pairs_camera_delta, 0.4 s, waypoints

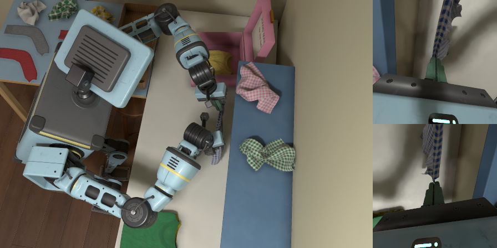R 108 85 1461, 34 22 91, 92 -29 -27, 1. L 129 -67 1533, 37 54 75, -91 5 42, 1. Base. Camera 2399, -1 -44 -90

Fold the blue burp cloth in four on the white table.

R: position x=+0 y=+2 z=-1 rotation rx=-0.3 ry=+0.1 rz=+0.2 grip=-1 | L: position x=+1 y=-2 z=+1 rotation rx=+0.3 ry=+0.0 rz=-0.3 grip=-1 | base forward=+0 left=+0 turn_left=+0.0
